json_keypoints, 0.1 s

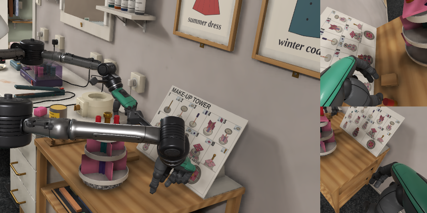R 542 -506 952, -17 24 -95, 82 57 0, 38, tips 15 21 124, 23 74 125, 6 73 125, -10 40 66, -21 39 60. L 635 66 872, 0 -1 -100, -60 80 -1, 30, tips 15 -25 124, 23 -70 126, 6 -70 125, -10 -40 66, -21 -39 60. Base. Camera 171 -1254 1432, 40 86 -32, 92 -38 11
{"right": {"points": [562.5, -534.8, 1066.6, 518.3, -521.9, 952.1, 565.9, -489.2, 952.0], "thumb": [14.8, 20.7, 124.5], "index": [23.5, 73.7, 125.2], "middle": [6.1, 73.4, 125.2], "ring": [-9.8, 40.2, 65.6], "little": [-21.4, 39.2, 59.5]}, "left": {"points": [634.8, 66.9, 991.7, 620.3, 86.1, 871.5, 650.4, 46.2, 871.8], "thumb": [15.1, -24.5, 124.4], "index": [23.5, -69.5, 125.9], "middle": [6.3, -69.6, 125.1], "ring": [-10.0, -40.1, 65.7], "little": [-21.2, -38.7, 60.0]}, "base": [0.0, 0.0, 0.000]}

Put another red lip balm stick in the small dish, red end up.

{"right": {"points": [562.6, -534.9, 1066.7, 518.2, -522.2, 952.2, 566.1, -489.2, 952.0], "thumb": [14.8, 20.4, 124.5], "index": [23.4, 73.5, 125.2], "middle": [6.1, 73.3, 125.2], "ring": [-9.8, 40.2, 65.7], "little": [-21.2, 39.5, 59.6]}, "left": {"points": [635.8, 90.6, 969.2, 619.9, 109.4, 849.1, 653.4, 72.4, 849.3], "thumb": [15.0, -24.2, 123.7], "index": [23.8, -70.3, 125.1], "middle": [6.3, -69.6, 125.0], "ring": [-10.0, -40.3, 65.3], "little": [-20.9, -38.6, 60.0]}, "base": [0.0, 0.1, 0.001]}
